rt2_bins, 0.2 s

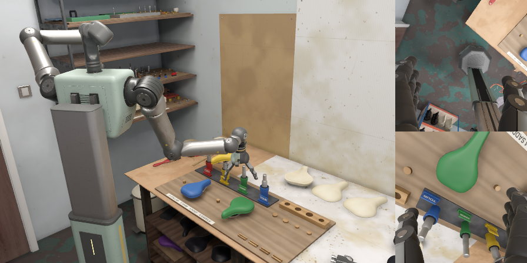R 310 -585 203, 4 -1 -100, -8 100 -1, 126, tips 0 -78 144, 23 76 146, 0 76 146, -23 76 145. L 451 263 602, 0 0 -100, 0 -100 0, 126, tips 0 76 145, 23 -74 147, 0 -74 147, -23 -74 147. Base. Camera -1207 -859 1059, 89 29 -36, 29 -96 -5

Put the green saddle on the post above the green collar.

0 112 120 98 131 130 128 0 128 128 128 128 128 128 128 128 128 128 128 128 128 128 128 128 128 128 0 128 128 128 128 128 128 128 128 128 128 128 128 128 128 128
